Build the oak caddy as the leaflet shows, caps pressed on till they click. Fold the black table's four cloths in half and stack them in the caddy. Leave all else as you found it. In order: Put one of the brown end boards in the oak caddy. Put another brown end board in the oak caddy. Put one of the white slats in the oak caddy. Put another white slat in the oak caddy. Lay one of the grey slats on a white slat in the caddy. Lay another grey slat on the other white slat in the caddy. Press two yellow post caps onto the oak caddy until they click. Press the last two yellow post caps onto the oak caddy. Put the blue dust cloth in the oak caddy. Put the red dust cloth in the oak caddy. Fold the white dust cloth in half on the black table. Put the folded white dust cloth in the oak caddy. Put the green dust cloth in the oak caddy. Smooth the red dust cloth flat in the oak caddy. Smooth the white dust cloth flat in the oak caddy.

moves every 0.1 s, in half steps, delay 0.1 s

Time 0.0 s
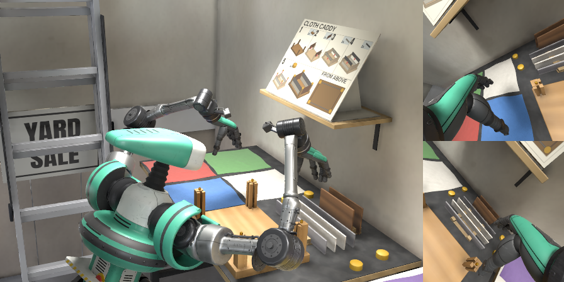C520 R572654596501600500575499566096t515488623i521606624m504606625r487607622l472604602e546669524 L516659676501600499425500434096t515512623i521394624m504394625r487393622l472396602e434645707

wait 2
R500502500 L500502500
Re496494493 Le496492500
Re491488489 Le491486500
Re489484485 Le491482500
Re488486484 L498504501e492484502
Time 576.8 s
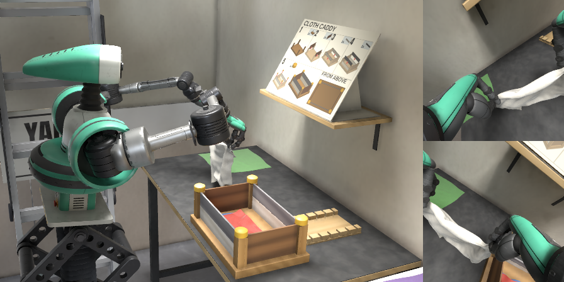C520 R518656680492599509592504540000t513540621i524545624m504550622r490543556l478542551e501606579 L501655721501599487408496461000t512453619i522459622m506441622r490457556l478458551e398626742

R472496486498500508500 L473496488497502506500
R472496486497500506500 L473496488498502508500
R473496488497498506500 L473496488498500508500
R473496488497498506500 L473496488497500506500
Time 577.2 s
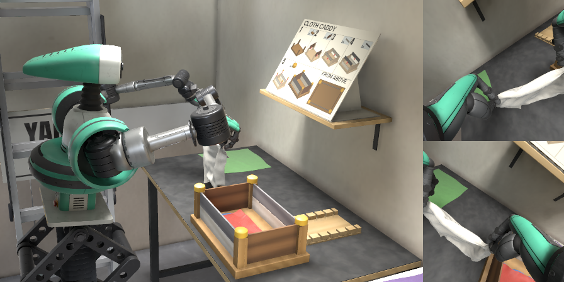C520 R512656677487599508591509540000t513540621i524545624m504550622r490543556l478542551e501605577 L495655719496599485408491462000t512453619i522459622m506441622r490457556l478458551e396625743

R473498488497500506500 L473498488498500505500
R473498488498500505500 L473500488498500505500
R473500488498498505500 L472500486497502506500
R473500488497498506500e497490495 L472500486497502506500
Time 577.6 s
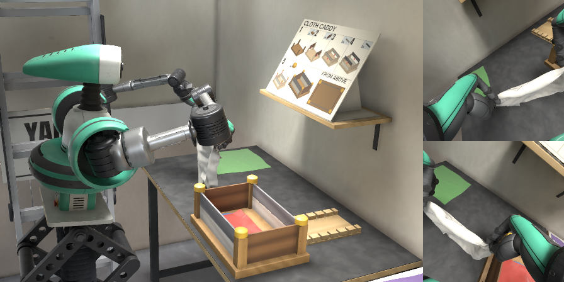C520 R506655674482598506591514540000t513540621i523545624m504550622r490543556l478542551e501605575 L489654716492598484408486462000t512453619i522459622m506441622r490457556l478458551e393625743

R471500489497500506500e498492497 L473498488497500506500
R471498489497500506500e500498496 L471498489497500506500
R471500489497498506500e500498496 L471500489
R473502488498498505500 L471502489498502505500
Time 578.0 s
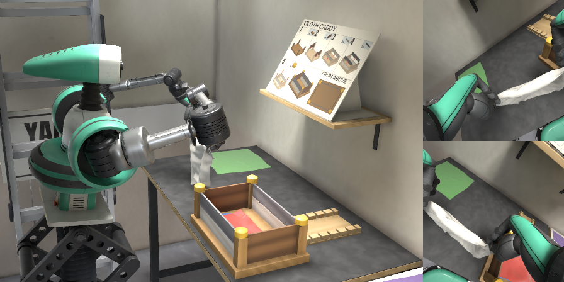C520 R500655671478597504590519540000t513540621i523545624m504550622r490543556l478542551e501603574 L483654713487597481409481463000t512453619i522459622m506441622r490457556l478458551e389624743

R470500487498500505500 L473500488497502506500
R471500489498500505500 L473500488497500506500
R473502488497498504500 L473502488498500505500
R473506488497500504500 L473504488
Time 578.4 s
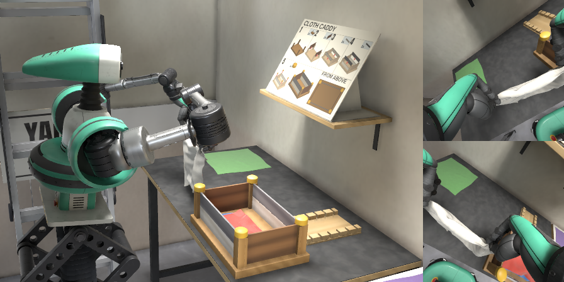C520 R493656668474597502588523541000t513540621i523545624m504550622r490543556l478542551e501603572 L476655710484597480410477464000t512453619i522459622m506441622r490457556l478458551e385624743

R476510490497500504500 L478508489499500503500
R485514494 L484514493
R503518501500500500500 L501520502
R517522506501500497500 L517522506501500497500
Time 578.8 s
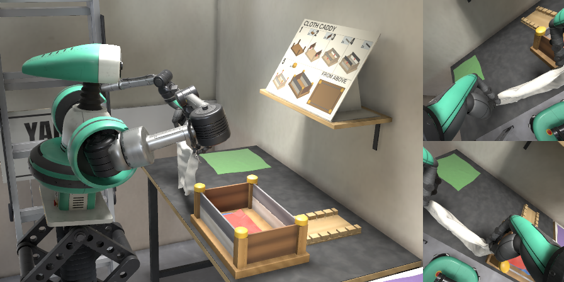C520 R488658666472596501588525541000t513540621i523545624m504550622r490543556l478542551e501604572 L471657708482596479410475464000t512453619i522459622m506441622r490457556l478458551e382624743

R524520510503500496500 L524520510502500495500
R526518510503500494500 L525518511502500495500
R525516509 L524516510502500495500
R524514510503502496500 L524514510
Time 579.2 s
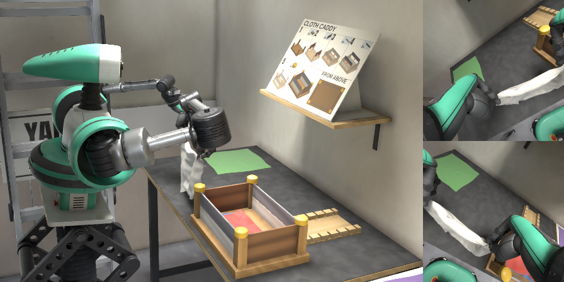C520 R493662668475597502589522541000t513540621i523545624m504550622r490543556l478542551e501606572 L476661710484597480409478464000t512453619i522459622m506441622r490457556l478458551e383626743

R524512510502502495500 L524512510503500496500
R524512510502500495500 L525512511504498495500
R526512510503500496500 L525514511502498495500
R526514510503500496500 L526514510502500495500
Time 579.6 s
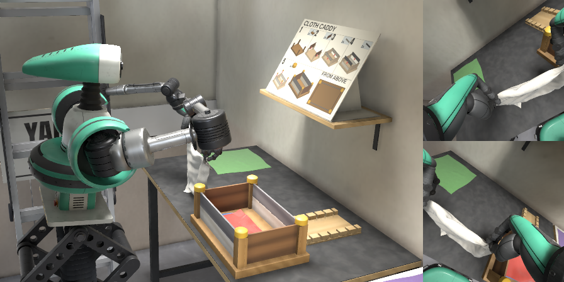C520 R499665671478597504589519541000t513540621i523545624m504550622r490543556l478542551e502607574 L481664713487597482409481463000t512453619i522459622m506441622r490457556l478458551e386627743

R525514511502500495500 L525512509503500496500
R524512510502500495500 L524512510503500496500
R525512509502502495500 L524514510502500495500
R524514510503502496500 L524516510502498495500
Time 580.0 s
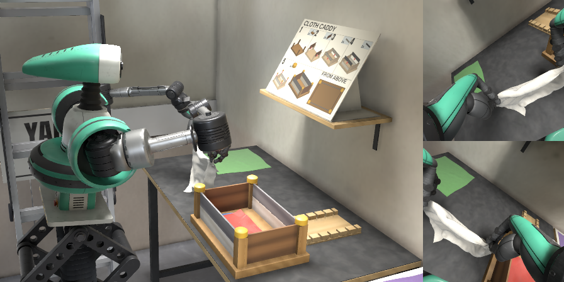C520 R504668673481598505590515541000t513540621i523545624m504550622r490543556l478542551e502609575 L487667715490598483408484463000t512453619i522459622m506441622r490457556l478458551e390628743

R522516511503500496500 L524516510502498495500e507498501
R524516510502500495500 L522516511503500494500
R523518508503502494500 L521516509503500494500
R521518509503502494500 L521516509502500495500
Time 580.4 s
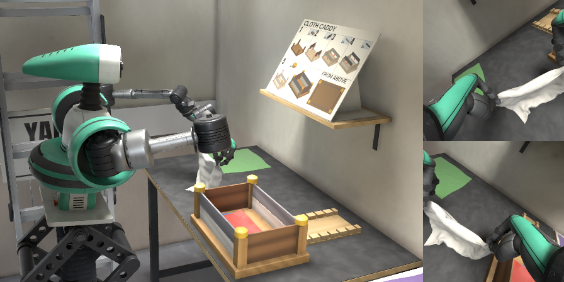C520 R510672675484599506591512540000t513540621i523545624m504550622r490543556l478542551e502611577 L493671717494599484408488462000t512453619i522459622m506441622r490457556l478458551e392629743

R521518509502500495500 L521518509502498495500
R523516508502500495500 L521520509503498494500
R521518509503500494500 L521520509503500494500
R521518509503502494500 L521518509503500494500
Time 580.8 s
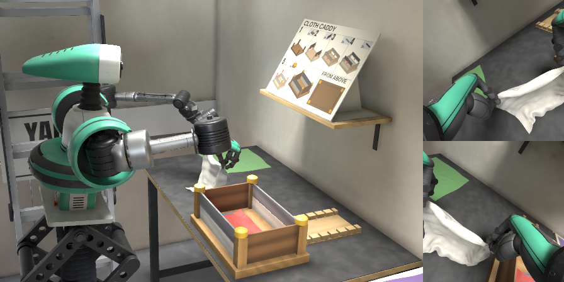C520 R515676678488599508591508540000t513540621i523545624m504550622r490543556l478542551e502613578 L498675719498599486408493461000t512453619i522459622m506441622r490457556l478458551e394630742

R521518509503502494500 L521518509503498494500
R521518509503500494500 L521518509503498494500
R522520506503500494500 L521518509503500494500
R520520507503502494500 L521518509503500494500
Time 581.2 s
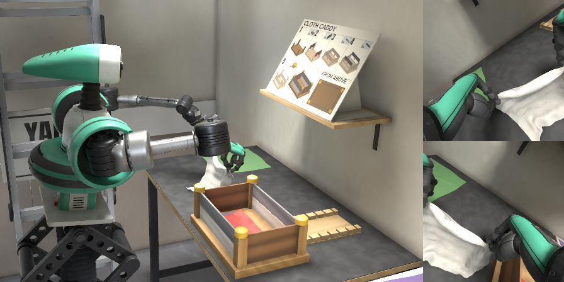C520 R520680680493599510592503540000t513540621i523545624m504550622r490543556l478542551e503616580 L503679722503599488408498461000t512453619i522459622m506441622r490457556l478458551e397632742

R521518509503502494500 L522518506502500495500
R521518509502500492500 L521518509503498494500
R523518508502500492500 L521518509503498494500
R523516508 L521518509503500494500
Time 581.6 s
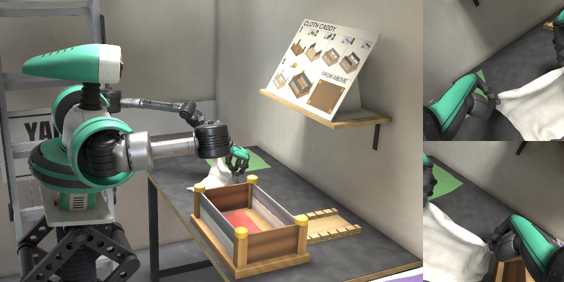C520 R525685682498599512592497539000t513540621i523545624m504550622r490543556l478542551e503618582 L508683724507599490408502460000t512453619i522459622m506441622r490457556l478458551e399634741

R523516508502502495500 L521518509503500494500
R521518509503502494500 L521518509502498492500
R522518511503500494500 L523518508
R522516511503500494500 L524516510502500495500
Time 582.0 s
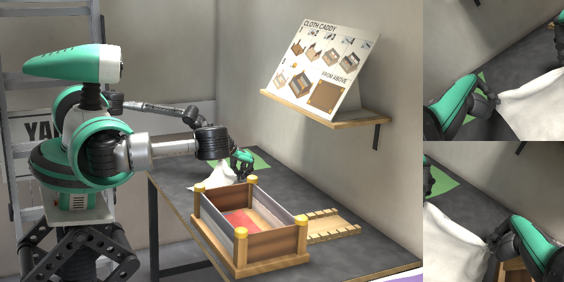C520 R530689684502599514592493538000t513540621i523545624m504550622r490543556l478542551e502621584 L513687726512599492409508460000t512453619i522459622m506441622r490457556l478458551e402637741

R523516508503502494500 L522516511503500494500
R523516508502502492500 L521516509503500494500
R521516509502500492500 L521516509502498492500
R524516510503500494500 L523516508502498492500
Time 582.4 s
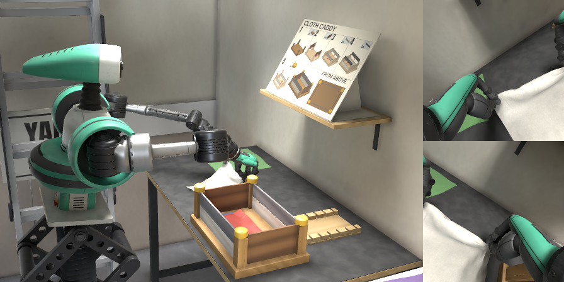C520 R535692686507599516592488537000t513540621i523545624m504550622r490543556l478542551e502624587 L518691728516599494409512460000t512453619i522459622m506441622r490457556l478458551e405639740

R524516510503500494500 L524516510503500494500e516504496
R521516509503502494500 L522516511503500494500
R518514508503502494500 L520514507503500494500
R517510506502500495500 L515510506
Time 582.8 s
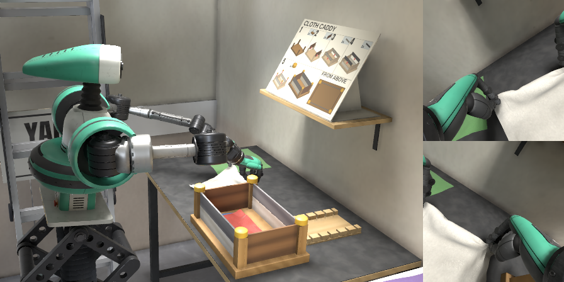C520 R540696688511598518591483537000t513540621i523545624m504550622r490543556l478542551e501627589 L523695730521598496410517459000t512453619i522459622m506441622r490457556l478458551e408641738

R511508503 L509506504503498496500
R505504502501500497500 L506504503
R503500501
hold
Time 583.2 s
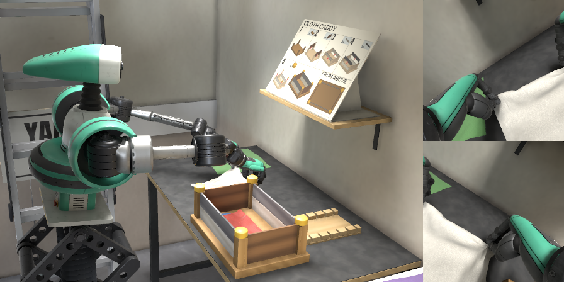C520 R543698689514597519591480536000t513540621i523545624m504550622r490543556l478542551e500629591 L526697732523597497411520459000t512453619i522459622m506441622r490457556l478458551e410642738

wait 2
R500500500
hold
R500502500 L500502500
R500504500 L500504500
R500508500 L499508498499500498500
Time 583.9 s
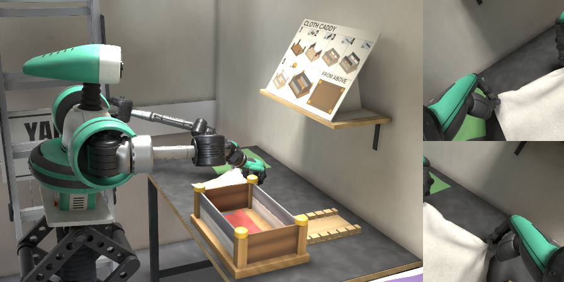C520 R543699690514597519591480536000t513540621i523545624m504550622r490543556l478542551e500629591 L526697732523597497411520459000t512453619i522459622m506441622r490457556l478458551e410642738

R502512499 L499512498
R500514500 L500514500
R500514500 L502514499
R500514500 L500514500500502500500
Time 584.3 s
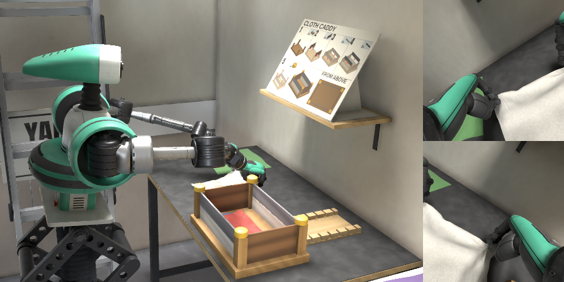C520 R543701690514597519591480536000t513540621i523545624m504550622r490543556l478542551e500631592 L526700732524597497411521459000t512453619i522459622m506441622r490457556l478458551e410643737

R499514498501500502500 L497514499
R495512498500500504500 L496512497500500504500
R494512497498500505500 L494512497498500508500
R492512498496500509500 L493510495496502509500
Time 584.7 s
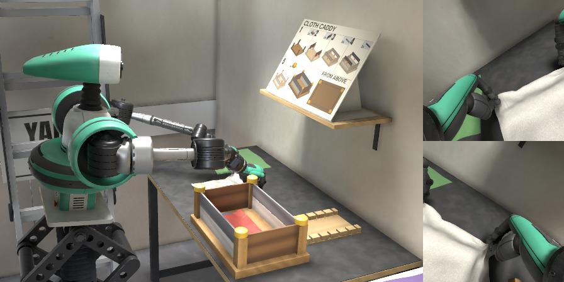C520 R543704689512597519591482536000t513540621i523545624m504550622r490543556l478542551e500632592 L526703731522597496411519459000t512453619i522459622m506441622r490457556l478458551e410644737

R491512496494500510500 L491512496496502509500
R491510496496498509500 L491512496496502509500
R491512496497498511500 L491510496495502512500
R493510495496498514500 L492510498493500513500
